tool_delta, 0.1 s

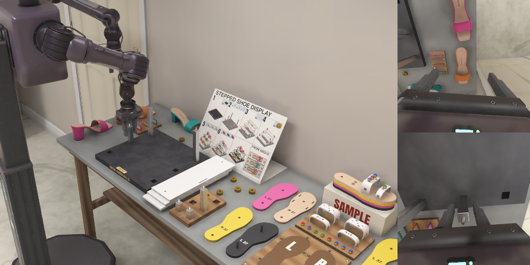R -314 1019 1889, 0 100 0, -72 0 -69, 40. L -406 837 2159, 1 100 0, -56 0 83, 110. Base. Camera 1106, 0 48 88, 100 -1 0

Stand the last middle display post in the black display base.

R500499486500500500500 L500500500 B500500500
